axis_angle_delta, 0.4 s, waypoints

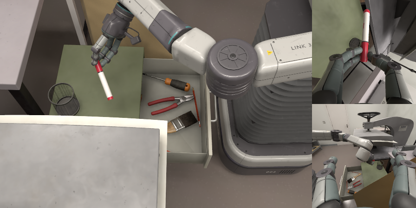R 593 -184 624, 19 97 -14, 98 -18 3, 126, tips 0 -75 146, 12 74 147, -12 74 147. L 740 124 353, 52 51 -69, 38 58 72, 12, tips 0 16 145, 12 -12 146, -12 -16 146. Camera 576 702 1157, -1 -47 -88, -100 1 0

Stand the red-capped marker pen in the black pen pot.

right position: 0.0 0.0 0.0; rotation: -0.95 0.31 0.10 0.1
left position: 5.5 1.6 2.4; rotation: -0.56 -0.63 0.54 26.4; gripper: 0.0; thumb: 0.0 -1.3 -0.5; index: 0.0 1.1 -0.4; middle: 0.0 1.3 -0.5
